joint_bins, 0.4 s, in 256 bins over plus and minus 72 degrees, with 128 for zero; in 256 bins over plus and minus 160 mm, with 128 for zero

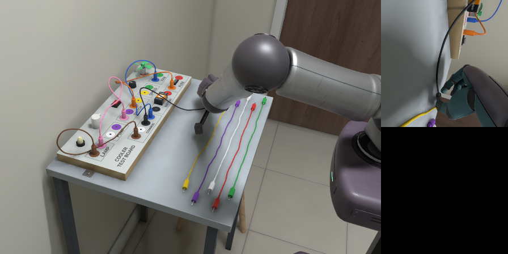R joints -28 70 -48 104 -73 20 88, 497 -265 836, -37 -75 -55, 89 -45 1, 8, tips 15 31 124, 15 63 126, 6 43 75, -10 40 66, -21 40 59. Torso joints 670. Base. Camera 288 787 1534, 22 -76 -61, -94 -32 7

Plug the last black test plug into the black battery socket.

128 129 128 128 128 127 129 20 128 128 128 128 128 128 128 128 128 128 128 128 128 128 128 128 128 128 128
